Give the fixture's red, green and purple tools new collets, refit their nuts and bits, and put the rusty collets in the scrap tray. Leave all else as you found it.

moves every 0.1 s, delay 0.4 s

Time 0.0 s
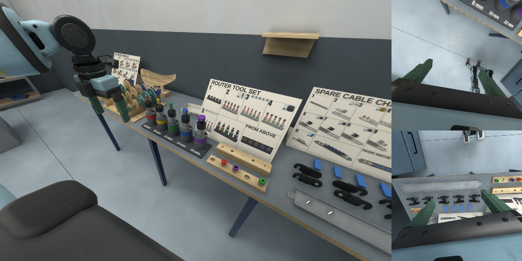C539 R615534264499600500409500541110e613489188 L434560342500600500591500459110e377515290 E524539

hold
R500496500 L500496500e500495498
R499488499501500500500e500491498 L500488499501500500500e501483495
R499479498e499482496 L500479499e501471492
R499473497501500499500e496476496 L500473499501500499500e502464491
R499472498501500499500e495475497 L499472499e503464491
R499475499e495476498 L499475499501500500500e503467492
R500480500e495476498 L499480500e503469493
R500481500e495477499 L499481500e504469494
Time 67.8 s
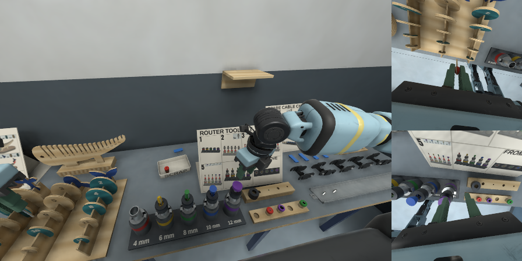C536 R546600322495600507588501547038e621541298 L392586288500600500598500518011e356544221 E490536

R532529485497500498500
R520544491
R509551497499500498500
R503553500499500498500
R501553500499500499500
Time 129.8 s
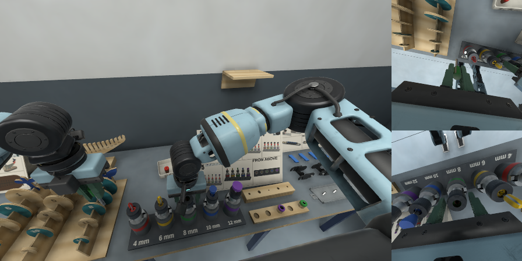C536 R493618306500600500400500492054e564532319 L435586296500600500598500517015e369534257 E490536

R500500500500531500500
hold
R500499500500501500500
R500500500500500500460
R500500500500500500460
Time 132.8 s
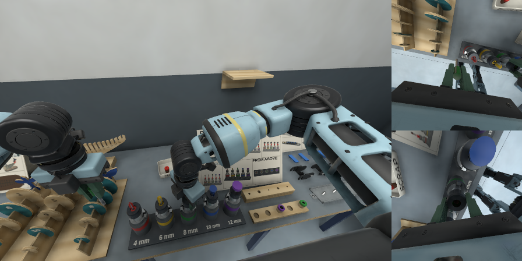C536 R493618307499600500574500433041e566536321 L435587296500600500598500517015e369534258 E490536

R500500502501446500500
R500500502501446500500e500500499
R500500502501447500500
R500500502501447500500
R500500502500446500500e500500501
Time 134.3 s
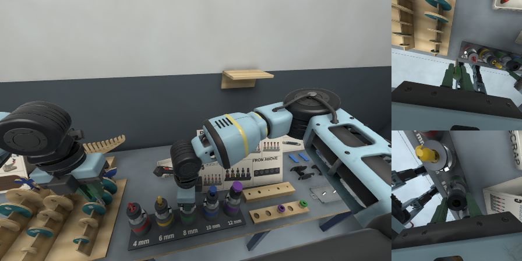C536 R494617306500600500497500600041e567538321 L435586296500600500598500517015e369534257 E490536

R500500500500504500500
R501500500500523500500
R500500500500543500500e499497499
R500500500500552500500
R500500500500553500500
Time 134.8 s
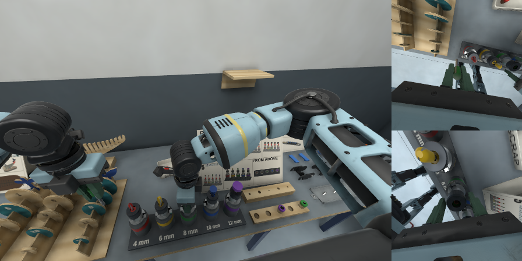C536 R494617306500600500498500600054e567538321 L435586296500600500598500517015e369534257 E490536

R500501500500554500500e499498500
R500500501500554501500
R500499500500553501500
R500500499500553500500e498497499
R500500500500554500500
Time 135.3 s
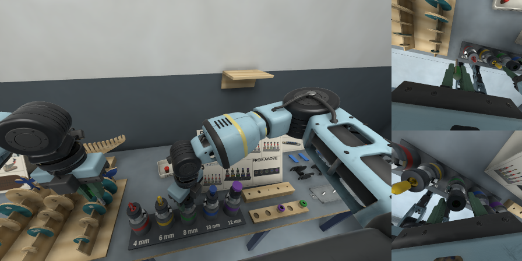C536 R494618307500600500567500575054e566538321 L435586296500600500598500517015e369534258 E490535

R500500500500554500500e499496500
R500501500499553500500
R500500500500553500500
R500499500500554500500e499495499
R500500500500554500500
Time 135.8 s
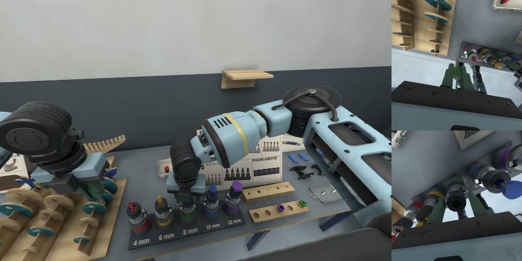C536 R494618307500600501598500481054e566537321 L435586297500600501598500517015e369534258 E490536

R500500500500553500500
R500500500500553501500e499497499
R500500500500554501500
R500500500500554500500
R500501499500553500500e498497499
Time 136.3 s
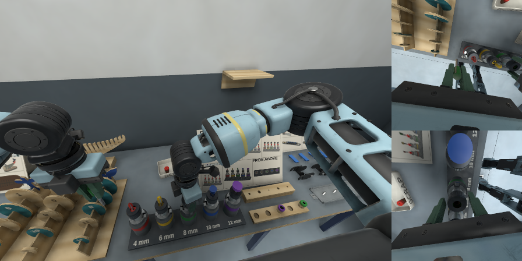C536 R494618307500600500534500406054e565535320 L435586296500600500598500517015e369534258 E490536

R500500500500553501500
R500499500500554501500e499495499
R500500500499554500500
R499500500499553500500
R500500500500553501500e498495499
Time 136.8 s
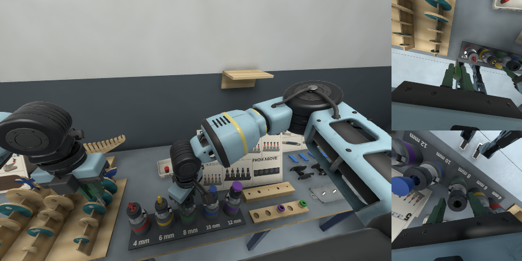C536 R494618307500600501438501422054e565534320 L435586296500600500598500517015e369534258 E490536

R500500500500554501500
R500499500500554500500
R500499500500553500500e498494498
R500500500500550500500
R500500500500531500500
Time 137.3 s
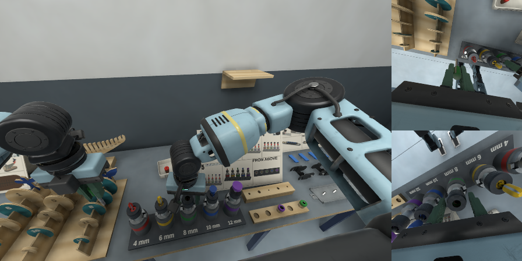C536 R494618307500600500401500513054e564531319 L435586296500600500598500517015e369534257 E490535

R500501500500510500500
hold
R500500500500500500460
R500500500500500500460
R500500500500500500460
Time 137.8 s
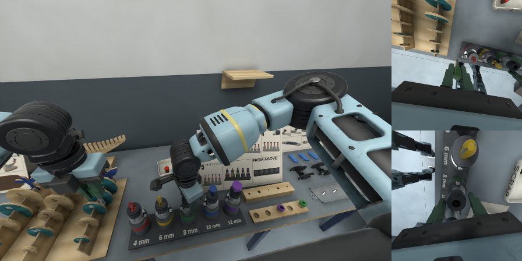C536 R494618307500600500447500585054e563530319 L435586296500600500598500517015e369534258 E490535

R500500500500500500490
R500500500500496500490
R500500500500477500490
R500500500500456500500e502502501
R500500500500448500500
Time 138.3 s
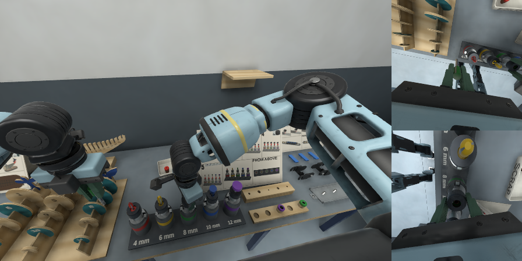C536 R494618307500600500448500586041e563530319 L435586296500600500598500517015e369534258 E490536

R500500500500447500500
R500500500500446500500e501503501
R501500500500446500500
R501500500500447499500
R501500500501447499500e500502500
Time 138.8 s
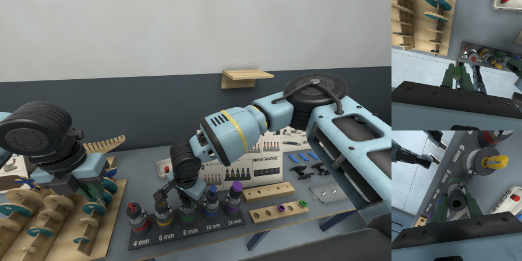C536 R494618307500600500411500546041e564531319 L435586296500600500598500517015e369534258 E490536

R501500500501446500500
R501500500501446499500
R501500501501446499500e499501500
R501500501500446499500
R501500501501447499500
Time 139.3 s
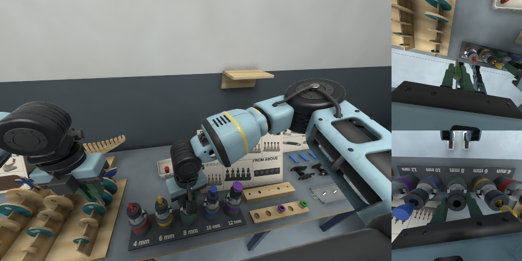C536 R494617306499600500415500448041e565533320 L435586296500600500598500517015e369534257 E490536

R501500501501447499500e499501500
R501500501501446499500
R501500501501446500500e500500500
R501500501501447500500
R501500501501447500500
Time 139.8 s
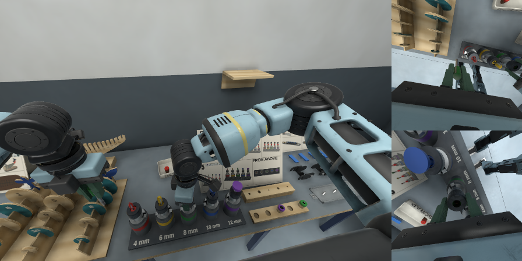C536 R493617307499600500501500400041e566535320 L435586296500600500598500517015e369534258 E490536

R501500501501446500500e500501500
R501500501501446500500
R500500501501447500500
R500500501501447500500e499500500
R500500501501446500500
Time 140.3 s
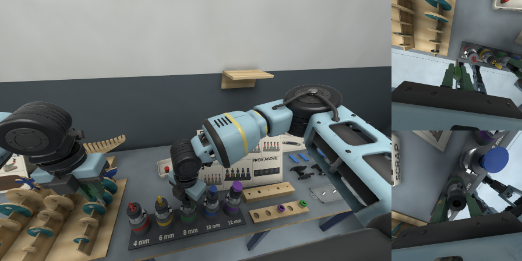C536 R494617307500600500586500449041e566537320 L435586296500600500598500517015e369534258 E490536

R500500501501446500500
R500500501501447500500e501501500
R500500501500447500500
R500500501500446500500e501500500
R500500501500450500500
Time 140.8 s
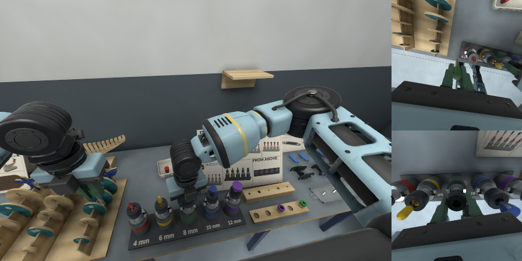C536 R494617307500600500588500548041e566537321 L435586296500600500598500517015e369534258 E490536

R500500501500469500500
R500500501500489500500
hold
hold
R500500501500501500514
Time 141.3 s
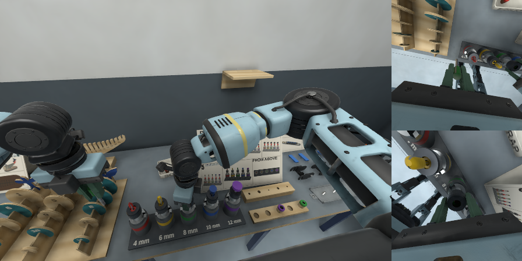C536 R494617307500600500507500600041e567538321 L435586296500600500598500517015e369534258 E490536

R500500501500501500513
hold
hold
R500500499500504500500
R500500499500523500500
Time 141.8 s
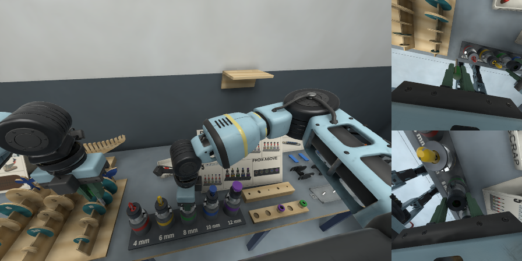C536 R494617307500600500497500600050e567538321 L435586296500600500598500517015e369534258 E490536

R500500500500543500500e499497500
R500501500500552500500
R500500500500553500500
R500499500500553500500e499496499
R500500500500554500500
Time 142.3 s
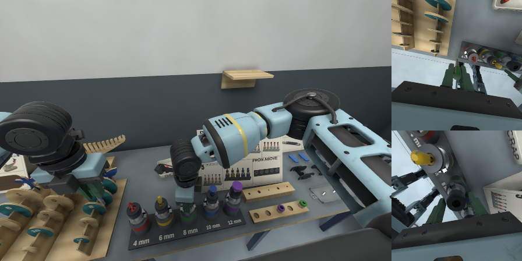C536 R494617307500600500513500599054e567539321 L435586296500600500598500517015e369534258 E490536

R500500500501554500500
R500501500500553500500e499498500
R500500500500553501500
R500500500500554501500
R500500500500554500500e499496499
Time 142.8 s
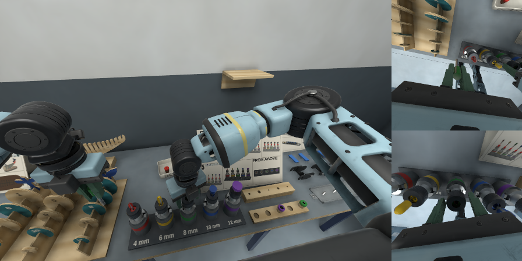C536 R494617307500600500591500541054e566537321 L435586296500600501598500517015e369534258 E490536

R500500500500553500500
R500500500500553500500
R500500499499554500500e499497500
R500499500500554500500
R500500500500553500500
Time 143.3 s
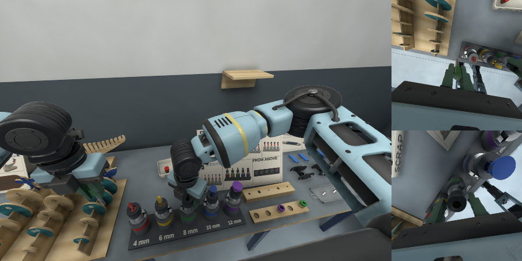C536 R494617307500600500582501443054e566536320 L435586296500600500598500517015e369534258 E490536

R500500500500553501500e499496499
R500500500500554501500
R500500500500553500500
R500500500500553500500e498497499
R500500500500554501500
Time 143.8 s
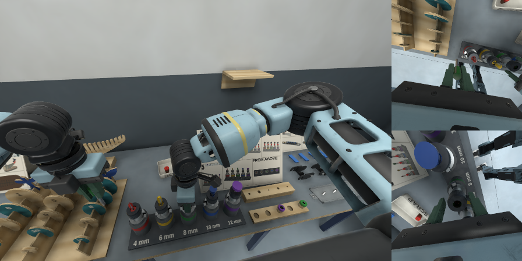C536 R494617307500600500494500400054e565535320 L435586296500600500598500517015e369534258 E490536

R500500500500554501500e499495499
R500500500499553500500
R500499500500553500500
R500500500500554501500e498494499
R500500500500554501500
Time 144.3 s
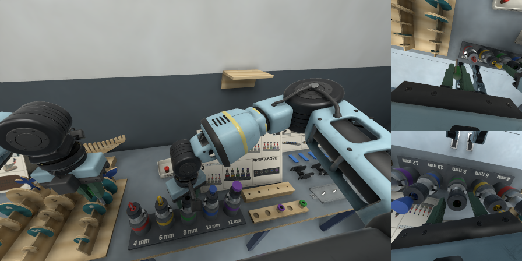C536 R494617307500600501411500454054e565533320 L435586297500600501598500517015e369534258 E490536

R500500500500553500500
R500500500500549500500
R500500500500531501500e499496498
hold
R500500500500501500500
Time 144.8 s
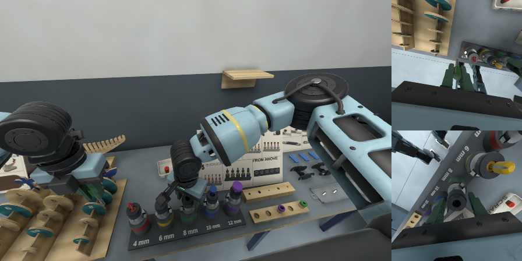C536 R494617307500600501415500552054e564530319 L435586296500600500598500517015e369534257 E490536

R500501499499500500460
R500500500500500500460
R500500500500500500460
R500500501500500500490
R500500501500496500490
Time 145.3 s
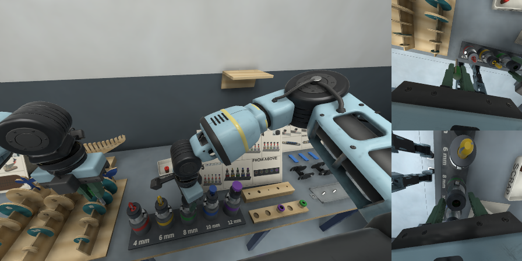C536 R494618307500600501448499586054e563529319 L435586296500600500598500517015e369534258 E490535

R500500500500477500490
R500500500501457500500
R500500500501448499500e500503501
R500500501500446499500
R500500500500446499500e501502501
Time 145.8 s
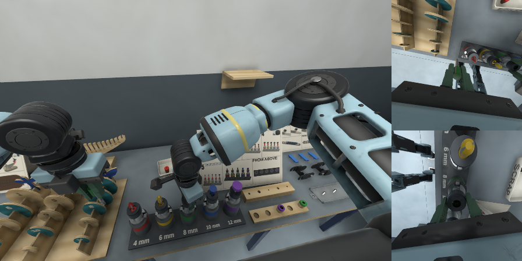C536 R494618307500600500446500584041e564529319 L435586296500600500598500517015e369534258 E490536

R500500500500447500500
R501500500500447499500
R501500500501446499500e500502500
R501500500501446499500
R501500500501446499500e500501500
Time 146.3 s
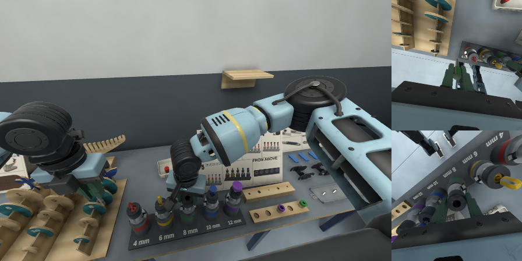C536 R493617307500600500400500506041e564532319 L435586296500600500598500517015e369534258 E490536

R501500501500447499500
R501500501501447499500e500502501
R501500501501446499500
R501500501501446499500e500501500
R501500501501446500500
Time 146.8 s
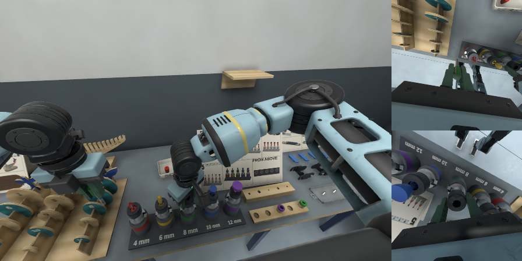C536 R493617307499600500443500418041e565534320 L435587296500600500598500517015e369534258 E490536

R501500501501446500500e500500500
R501500501501447499500
R501500501501447499500
R501500501501446500500e501501500
R501500501501446500500
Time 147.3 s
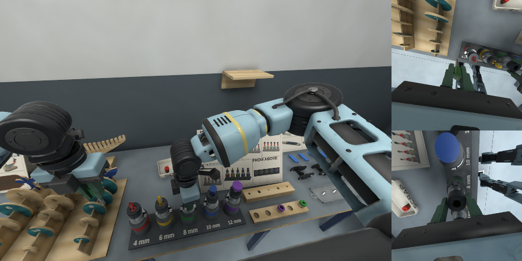C536 R493617307499600500541500409041e566536320 L435586296500600501598500517015e369534258 E490536

R501500501501447500500
R501500501501447500500e501500500
R500500501501446500500
R500500501501446500500
R500500501501446500500e501500500
